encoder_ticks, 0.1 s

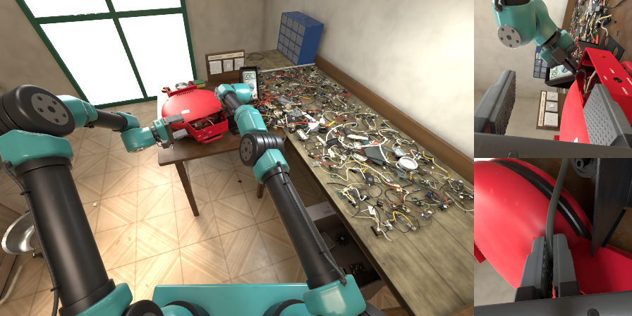R joints -17 84 20 -6 45 -110, 937 47 125, 50 36 -79, -64 -45 -62, 6. L joints 17 45 88 87 68 -51, 699 225 211, 50 -87 0, 1 0 -100, 70. Camera 48 -1 739, 66 -1 -75, -1 -100 0
1849,3008,2281,1974,2563,798,6,2239,2564,3046,3039,2818,1469,70

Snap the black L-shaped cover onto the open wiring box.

1851,3005,2299,1980,2546,796,4,2239,2564,3046,3039,2818,1469,70
